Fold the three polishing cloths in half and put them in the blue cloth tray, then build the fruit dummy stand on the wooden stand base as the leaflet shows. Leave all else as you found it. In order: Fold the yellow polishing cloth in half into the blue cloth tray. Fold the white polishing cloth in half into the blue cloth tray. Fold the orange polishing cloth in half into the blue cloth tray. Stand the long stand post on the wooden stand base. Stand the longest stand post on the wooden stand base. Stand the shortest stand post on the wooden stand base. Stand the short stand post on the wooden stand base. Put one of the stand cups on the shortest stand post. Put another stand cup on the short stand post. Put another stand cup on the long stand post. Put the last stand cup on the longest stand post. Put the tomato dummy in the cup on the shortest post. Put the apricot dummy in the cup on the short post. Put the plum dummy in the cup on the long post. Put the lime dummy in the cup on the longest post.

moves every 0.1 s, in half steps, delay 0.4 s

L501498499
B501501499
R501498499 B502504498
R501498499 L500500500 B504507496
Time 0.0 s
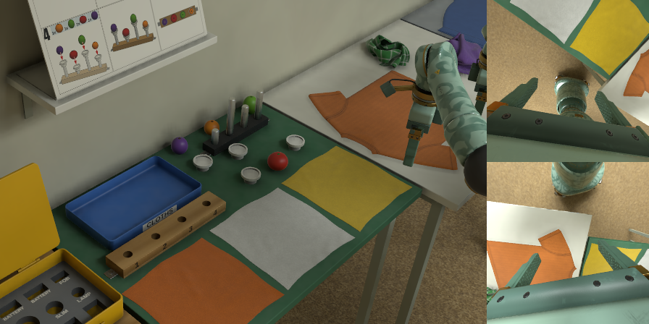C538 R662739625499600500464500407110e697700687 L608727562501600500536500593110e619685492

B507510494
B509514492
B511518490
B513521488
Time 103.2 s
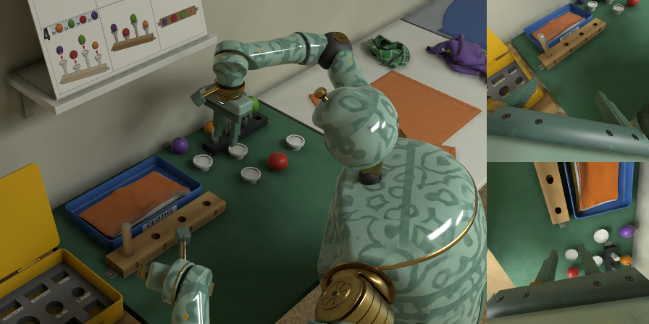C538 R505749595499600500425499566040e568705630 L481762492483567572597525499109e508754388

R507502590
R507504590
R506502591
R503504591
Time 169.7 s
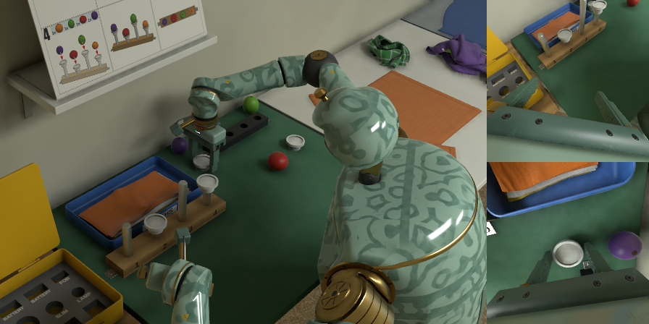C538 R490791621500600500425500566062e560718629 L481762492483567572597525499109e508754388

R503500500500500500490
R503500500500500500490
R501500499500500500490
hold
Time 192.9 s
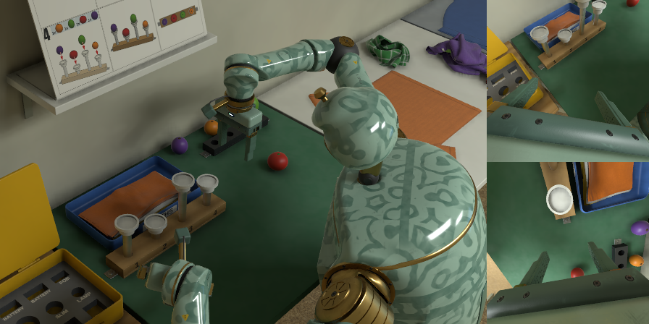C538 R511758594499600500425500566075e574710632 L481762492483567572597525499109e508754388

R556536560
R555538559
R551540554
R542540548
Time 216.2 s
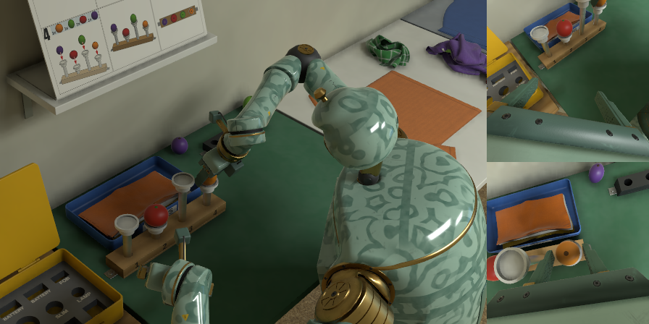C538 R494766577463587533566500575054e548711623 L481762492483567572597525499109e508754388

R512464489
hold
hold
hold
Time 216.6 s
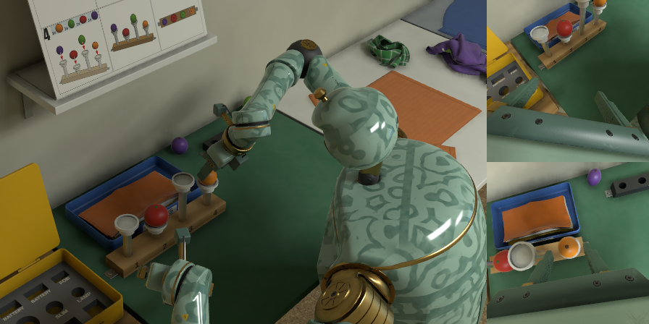C538 R496758575463587533566500575057e548707622 L481762492483567572597525499109e508754388

R512498519
R519496539500500500507
R521498556
R517504565
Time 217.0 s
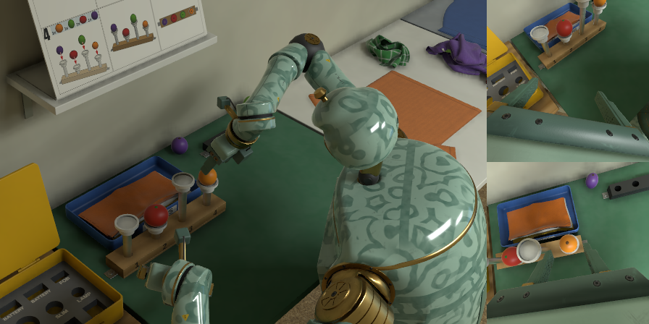C538 R498754573463587533566500575057e548703621 L481762492483567572597525499109e508754388

R511512570
R503518572
R494524575
R488530574503500500503
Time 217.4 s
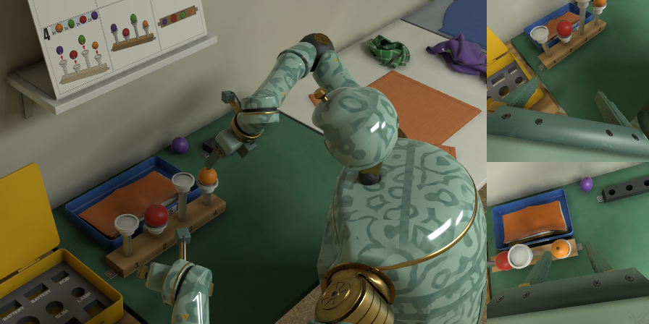C538 R501753581463587533566500575064e556705626 L481762492483567572597525499109e508754388

R484532573
R481532573
R475530571
R466528567
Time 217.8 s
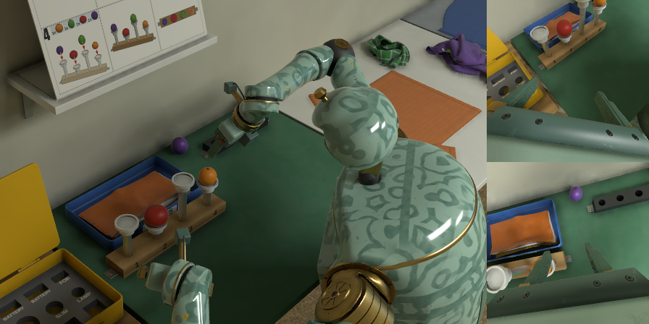C538 R501757596463587533566500575064e570711632 L481762492483567572597525499109e508754388

R457524563
R451522559
R450524555
R449528551e472498495
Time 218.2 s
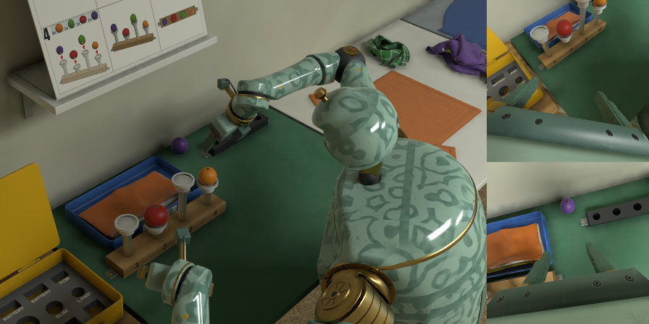C538 R497764612463587533566499575067e577717634 L481762492483567572597525499109e508754388

R453532544e468500494
R458534537
R470534527
R478528517
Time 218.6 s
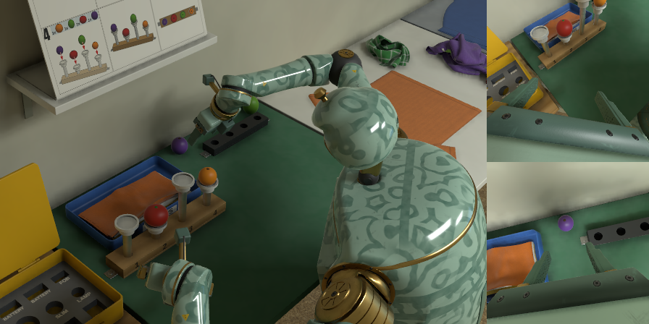C538 R487770625463587534566499575067e574719633 L481762492483567572597525499109e508754388

R488516508
hold
hold
hold
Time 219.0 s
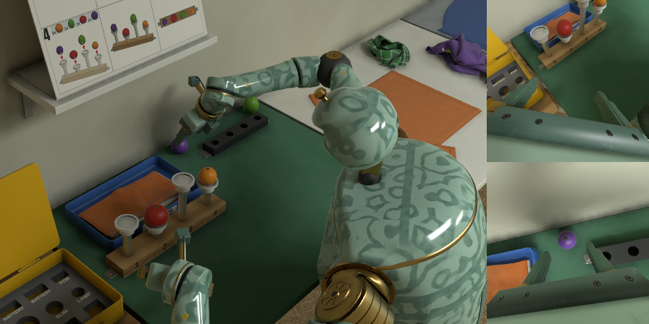C538 R478777633463587534566499575067e568720632 L481762492483567572597525499109e508754388

R499504501
R496510504
R494514505
R493518507500500500497
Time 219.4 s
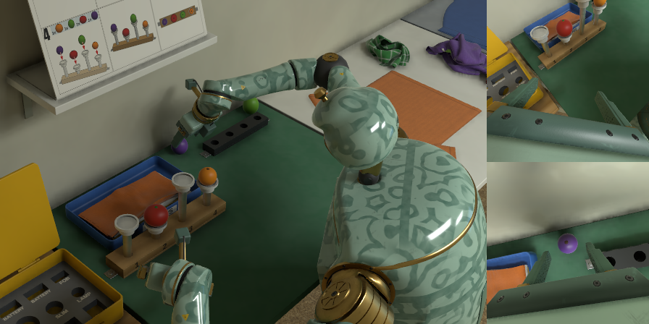C538 R477780634463586534566499575067e567721632 L481762492483567572597525499109e508754388

R491522508500500500497
R491522508
R492522509
R493520507
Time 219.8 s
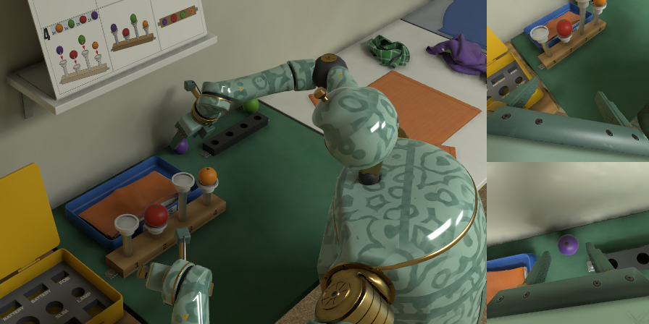C538 R476782635463586534566499575067e566721632 L481762492483567572597525499109e508754388

R494514505
R497508503
hold
R500500500
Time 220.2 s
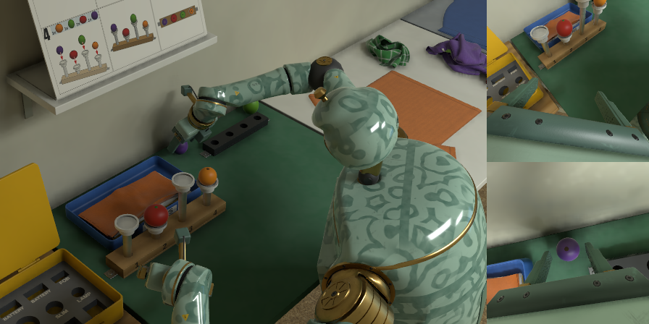C538 R474787637463587534566499575064e564723631 L481762492483567572597525499109e508754388

hold
hold
R501498499500500500496
hold
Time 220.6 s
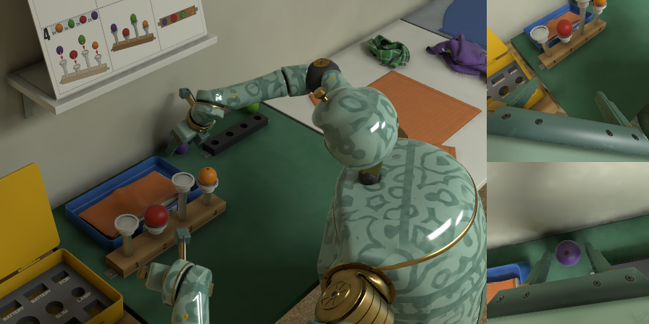C538 R473789638463586534566499575064e563724631 L481762492483567572597525499109e508754388

R501498501500500500496
hold
R500500500499500501496
R501500499
R501498499500500500500
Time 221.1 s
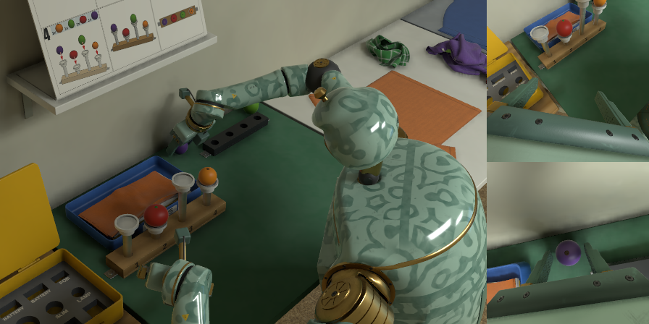C538 R473789637463587534566499575056e563724631 L481762492483567572597525499109e508754388

hold
hold
R500500500500500500496
hold
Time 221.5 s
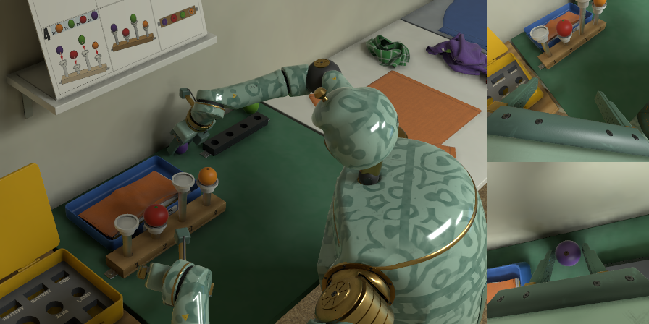C538 R473789638462587533566500575052e563725631 L481762492483567572597525499109e508754388

R501500499500500500496
R503498500
R503498500500500500496
hold
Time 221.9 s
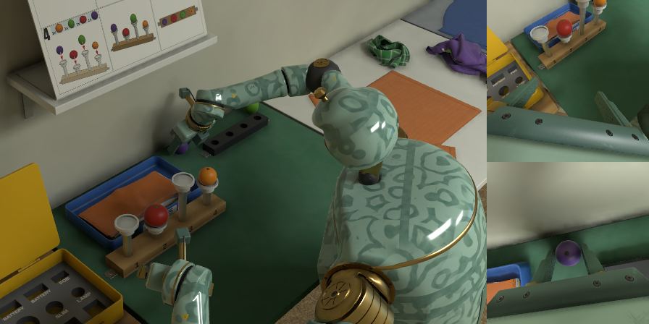C538 R472789638463587533566500575048e563724631 L481762492483567572597525499109e508754388

R500498500500500500496
hold
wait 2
R501494499
R501486499
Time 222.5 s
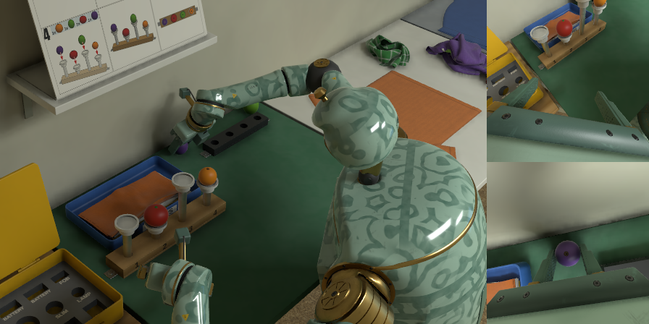C538 R473789638463587533566500575044e563724631 L481762492483567572597525499109e508754388

R500478500
R503472497
R513466488
R525462477
R533458465
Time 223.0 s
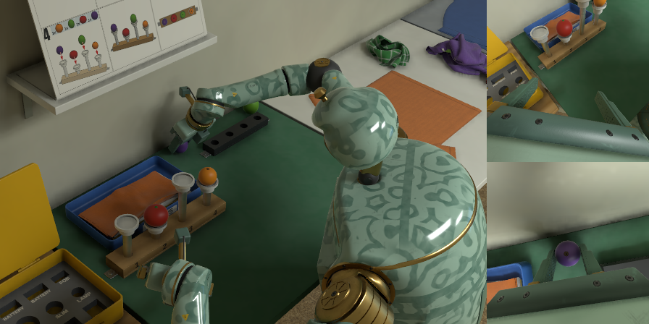C538 R473787638463587533566500575044e563724631 L481762492483567572597525499109e508754388

R542456457
R548454449
R550454445
R553456442
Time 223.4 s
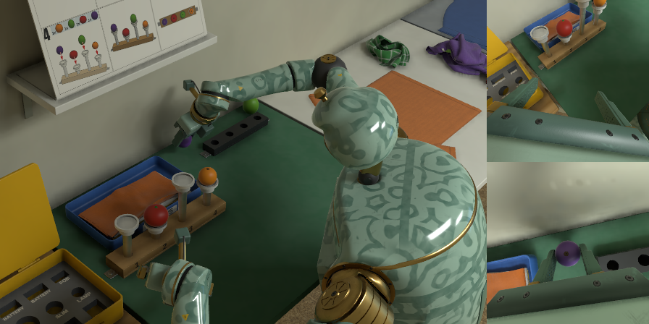C538 R476780634462586533566500575044e566722632 L481762492483567572597525499109e508754388

R552456441
R549456438e514480501
R542456436
R532454431
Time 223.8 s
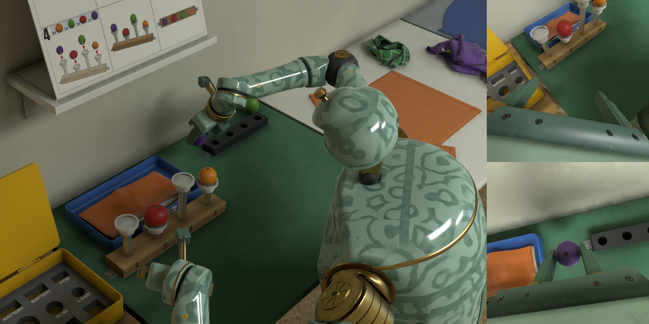C538 R486771623462586533566500575044e573719633 L481762492483567572597525499109e508754388

R524454428
R517452426
R510454424
R502458424
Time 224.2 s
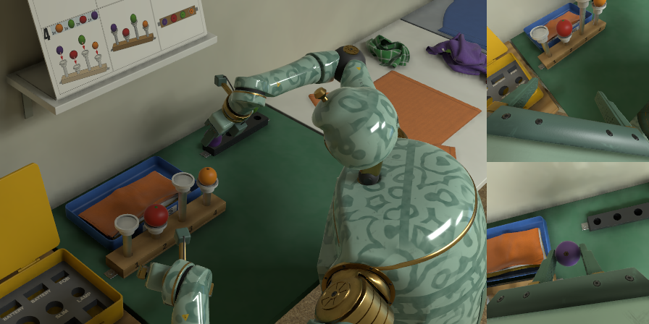C538 R496761610462586533566500575044e577716633 L481762492483567572597525499109e508754388

R490464423
R479470422
R469476423e422460454
R458482425
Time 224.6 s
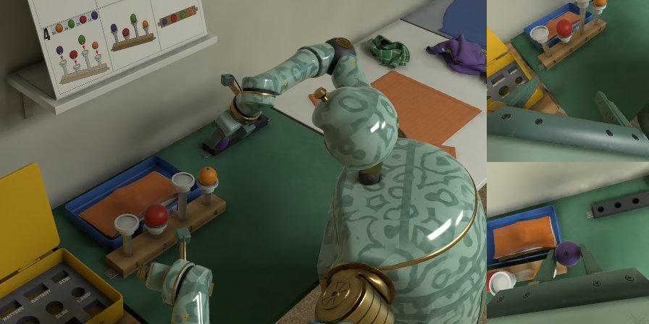C538 R499752595462586533566500575044e569710631 L481762492483567572597525499109e508754388

R451488426
R448492429
R446496430
R443498430
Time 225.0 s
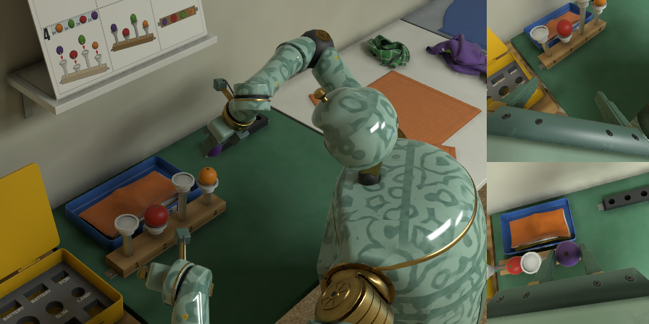C538 R494746579463587534566499575044e554701624 L481762492483567572597525499109e507754388

R439500431
R439500434
R439500434
R439502434
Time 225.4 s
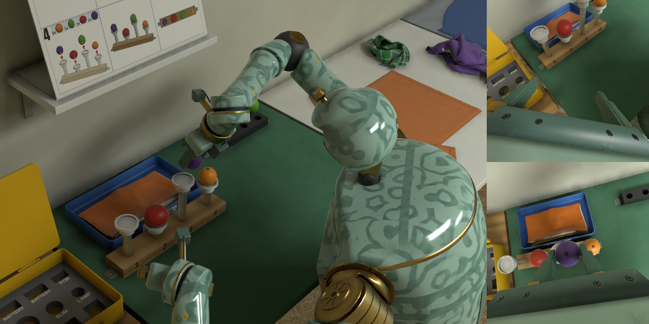C538 R483745563463587534567499575044e538697611 L481762492483567572597525499109e507754388

R439506434
R441512437
R444518440
R452526449
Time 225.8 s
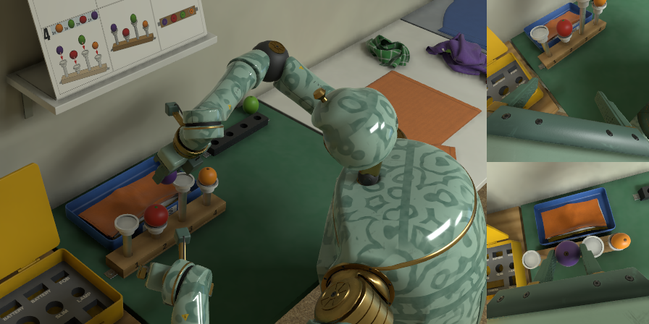C538 R470745549464587533567499575044e526697597 L481762492483567572597525499109e507754388

R459530459
R470532473
R483530483
R493518493
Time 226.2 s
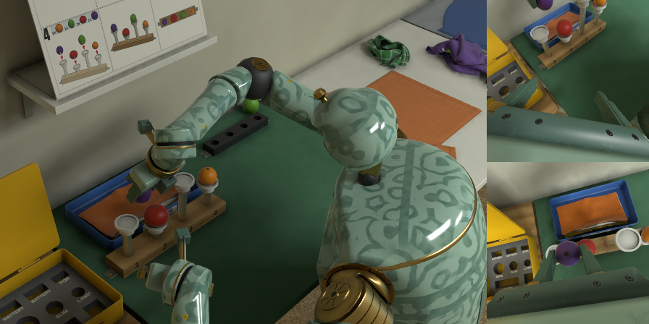C538 R458748536464587533567499575044e517699581 L481762492483567572597525499109e507754388

R499506499
hold
hold
hold
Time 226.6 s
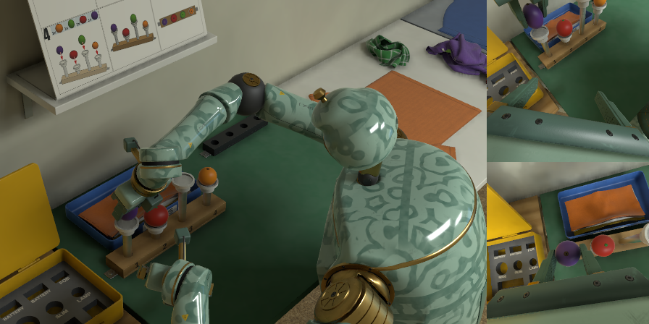C538 R452755530463587533566500575044e513704572 L481762492483567572597525499109e507754388

hold
R501504501
R501510501
R501512501
R500510500
R500508500
R503506500
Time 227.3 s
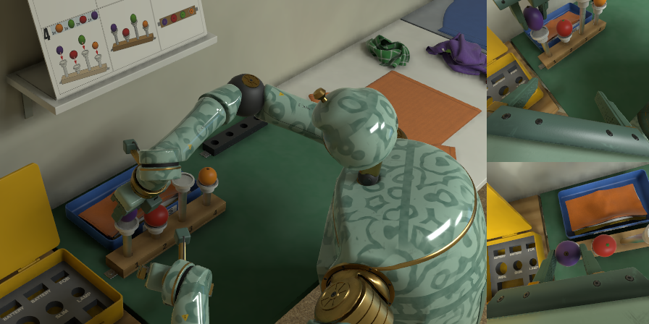C538 R452756530463587533566500575044e513705572 L481762492483567572597525499109e507754388

R503506500
hold
R500502500
hold
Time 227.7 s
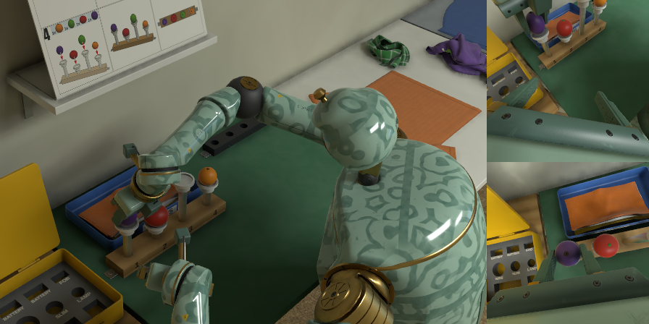C538 R452758530463587533566500575044e512706573 L481762492483567572597525499109e507754388

hold
hold
R501498501500500500512
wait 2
R501498499
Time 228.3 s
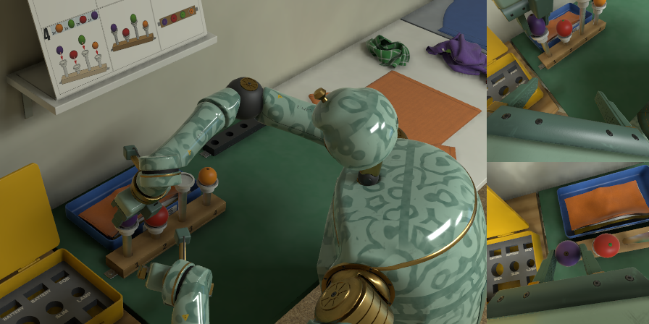C538 R452759530463587533566500575044e512707573 L481762492483567572597525499109e507754388

hold
R503494497
R504488496500500500503
R509474492
R513460488
R518448484
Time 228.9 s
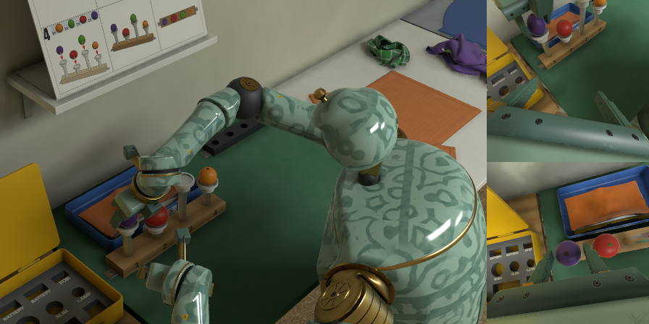C538 R452759530463587533566500575056e512707573 L481762492483567572597525499109e507754388

R521446484
R515464490
hold
hold
